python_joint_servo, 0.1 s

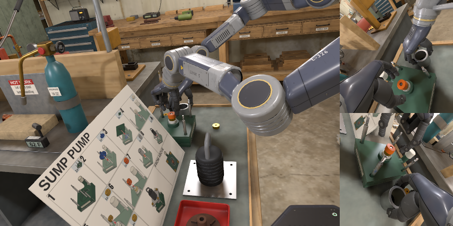R joints 53 78 -115 74 96 -27 -17, 569 -252 49, 0 -1 -100, 83 55 -1, 50, tips 16 14 124, 24 79 125, 6 78 125, -9 40 61, -21 39 55. L joints -1 65 -67 56 53 -56 4, 591 -118 130, 0 0 -100, -67 74 0, 51, tips 15 -14 125, 24 -80 126, 6 -80 125, -10 -41 59, -22 -40 54. Torso joints 605. Base. Camera 441 638 546, 18 -85 -49, -98 -12 -15
right.servo_j([0.918, 1.367, -2.004, 1.288, 1.667, -0.473, -0.290])
right.gripper.move(0.050)
right.move_thumb(0.016, 0.014, 0.124)
right.move_index(0.024, 0.079, 0.125)
right.move_middle(0.006, 0.078, 0.125)
right.move_ring(-0.009, 0.040, 0.061)
right.move_little(-0.021, 0.039, 0.055)
left.servo_j([-0.024, 1.127, -1.162, 0.983, 0.931, -0.982, 0.076])
left.gripper.move(0.051)
left.move_thumb(0.015, -0.014, 0.125)
left.move_index(0.024, -0.080, 0.126)
left.move_middle(0.006, -0.080, 0.125)
left.move_ring(-0.010, -0.041, 0.059)
left.move_little(-0.022, -0.040, 0.054)
torso.move(0.605)
base.move(0.000, 0.000, 0.000)

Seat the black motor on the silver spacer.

right.servo_j([0.921, 1.379, -2.001, 1.300, 1.666, -0.479, -0.278])
right.gripper.move(0.035)
right.move_thumb(0.017, 0.036, 0.120)
right.move_index(0.023, 0.068, 0.124)
right.move_middle(0.006, 0.066, 0.123)
right.move_ring(-0.010, 0.040, 0.059)
right.move_little(-0.021, 0.040, 0.054)
left.servo_j([0.087, 1.146, -1.173, 1.144, 0.975, -1.073, 0.063])
left.gripper.move(0.083)
left.move_thumb(0.015, 0.002, 0.125)
left.move_index(0.024, -0.096, 0.125)
left.move_middle(0.006, -0.097, 0.125)
left.move_ring(-0.010, -0.041, 0.064)
left.move_little(-0.022, -0.039, 0.057)
